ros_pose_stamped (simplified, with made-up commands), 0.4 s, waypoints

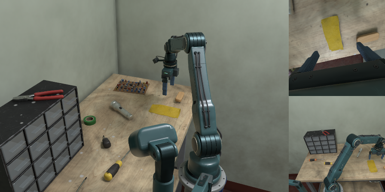R 262 -435 141, 0 0 -100, -4 -100 0, 110. Camera -58 804 804, 30 -82 -49, -94 -35 1
pose: {position: {x: 0.2621, y: -0.4352, z: 0.1407}, orientation: {x: -1.000, y: 0.021, z: 0.000, w: 0.001}}
gripper: {position: 0.1100}

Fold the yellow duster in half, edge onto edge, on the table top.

pose: {position: {x: 0.2606, y: -0.4339, z: 0.1517}, orientation: {x: -1.000, y: 0.021, z: 0.001, w: 0.002}}
